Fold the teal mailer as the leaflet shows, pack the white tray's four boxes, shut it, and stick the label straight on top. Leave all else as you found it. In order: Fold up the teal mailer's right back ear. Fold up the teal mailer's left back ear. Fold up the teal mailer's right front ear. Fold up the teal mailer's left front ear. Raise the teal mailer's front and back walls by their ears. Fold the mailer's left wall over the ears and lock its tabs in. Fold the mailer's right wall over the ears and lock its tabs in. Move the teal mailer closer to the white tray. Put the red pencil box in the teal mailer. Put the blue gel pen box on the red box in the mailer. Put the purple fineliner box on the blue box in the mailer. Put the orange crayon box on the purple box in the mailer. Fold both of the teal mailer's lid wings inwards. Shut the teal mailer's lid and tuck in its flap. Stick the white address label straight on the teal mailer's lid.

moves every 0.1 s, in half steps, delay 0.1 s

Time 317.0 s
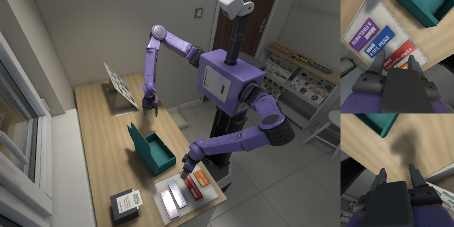C543 R473714469500600499400500509064e484603531 L526728371481598498549512586064e593616351

R501500502e498504505 L521516487498544486500
L523514487497544486500
L523514487496544484500
L523514487496542484500
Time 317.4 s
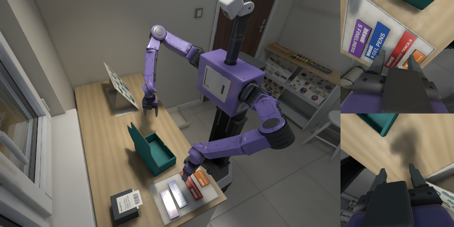C543 R473714470500600500400500508064e484604532 L530731368490599500574507567064e594619350

L521516487498542484500
L519514488499538487500
L515512490498532490500
L510506492
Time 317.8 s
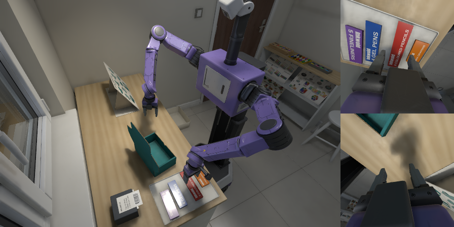C543 R473714470500600500400500508064e484604532 L533733366498600501587502550064e593620350

L505504496499508496500
L502500499
hold
hold
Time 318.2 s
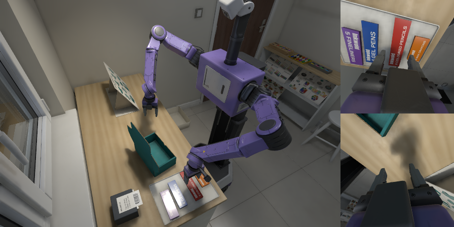C543 R473714470500600500400500508064e484604532 L534734366500600500589500545064e592621350

L501522502500500500497e495518498
L503546501500502500500
L503566501
L500568500
L500556500
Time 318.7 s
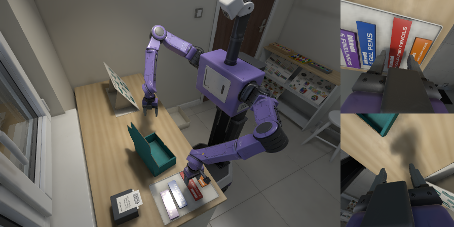C543 R473714470500600500400500508064e484604532 L534740366500600500590500544061e590625350

R500500500 L500540500
L500526500
L501520502
L500512500
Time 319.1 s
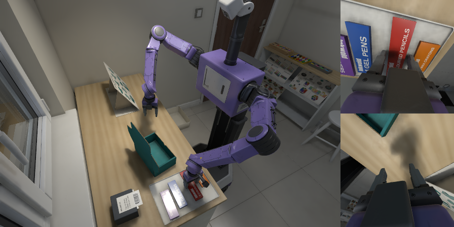C543 R473714470500600500400500508064e484604532 L534748366500600500590500544061e586629351

hold
hold
hold
L500500500501500502477
hold
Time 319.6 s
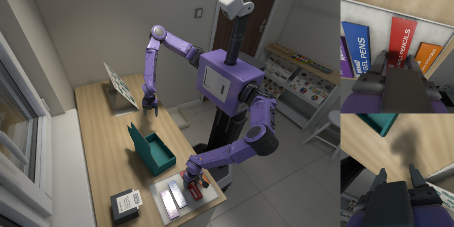C543 R473714470500600500400500508064e484604532 L534750366500600500590500544061e585630351

hold
hold
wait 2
L500470500e516488496
L499438503e530466494
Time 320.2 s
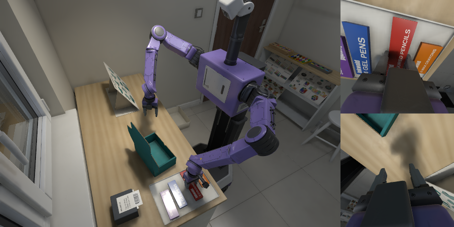C543 R473714470500600500400500508064e484604532 L534750366500600500590500544046e586630351

L490400508e535446497
L479388523499498498500e521440504
L452402547499496498500
L429428570501494497500
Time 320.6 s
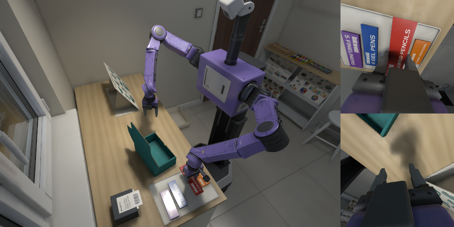C543 R473714470500600500400500508064e484604532 L532734368499600500589501545046e591623350

L408458587501494497500
L399476592502492499500e401492549
L398488595500492500500e400502556
L397492593501490502500e405514558
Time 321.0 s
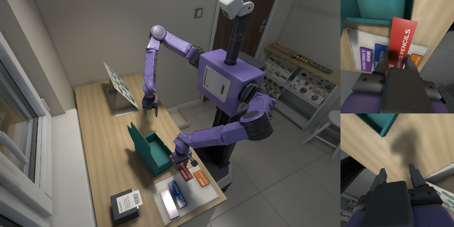C543 R472714470500600500400500508064e484604532 L517726383501600500587499549046e578617357

L397494591501492502500e406518566
L393498588501492502500e410526571
L391502589501492502500e413534578
L393504586499492503500e422540579
